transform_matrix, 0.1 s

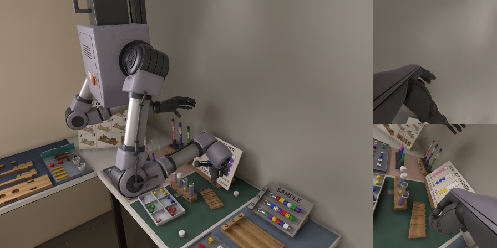R 287 -221 888, 0 0 -100, 57 82 0, 0, tips 14 41 124, 21 49 125, 5 44 72, -11 40 65, -27 38 58. L 344 107 1104, 40 -89 -22, -88 -30 -37, 96, tips 15 12 123, 26 -105 124, 5 -106 125, -16 -106 121, -40 -102 103. Base. Camera -242 -956 1560, 44 80 -41, 87 -49 -3
right matrix: -0.820 0.572 0.001 0.287 0.572 0.820 -0.003 -0.221 -0.003 -0.002 -1.000 0.888; gripper: 0.000; thumb: 0.014 0.041 0.124; index: 0.021 0.049 0.125; middle: 0.005 0.044 0.072; ring: -0.011 0.040 0.065; little: -0.027 0.038 0.058
left matrix: -0.260 -0.879 0.400 0.344 -0.339 -0.304 -0.890 0.107 0.904 -0.367 -0.219 1.104; gripper: 0.096; thumb: 0.015 0.012 0.123; index: 0.026 -0.105 0.124; middle: 0.005 -0.106 0.125; ring: -0.016 -0.106 0.121; little: -0.040 -0.102 0.103
base: 0.000 0.000 0.000

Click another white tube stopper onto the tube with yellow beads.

right matrix: -0.800 0.600 0.001 0.294 0.600 0.800 -0.003 -0.221 -0.003 -0.002 -1.000 0.885; thumb: 0.015 0.040 0.124; index: 0.021 0.050 0.125; middle: 0.005 0.044 0.071; ring: -0.011 0.040 0.063; little: -0.027 0.038 0.057
left matrix: -0.259 -0.879 0.400 0.344 -0.339 -0.305 -0.890 0.108 0.904 -0.366 -0.219 1.104
